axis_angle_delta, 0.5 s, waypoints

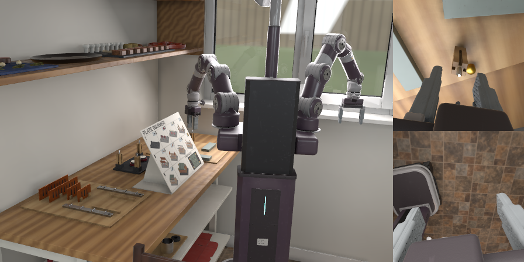R 304 -451 235, 0 0 -100, 0 -100 0, 94. L 490 390 120, 0 0 -100, 71 70 0, 42. Base. Camera -1830 148 717, 96 9 -26, 10 -99 2

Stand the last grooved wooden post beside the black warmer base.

right position: 0.0 0.0 0.0
left position: 0.2 -0.1 -5.2; rotation: -0.12 0.05 -0.99 0.7
base: 0.0 0.0 0.0
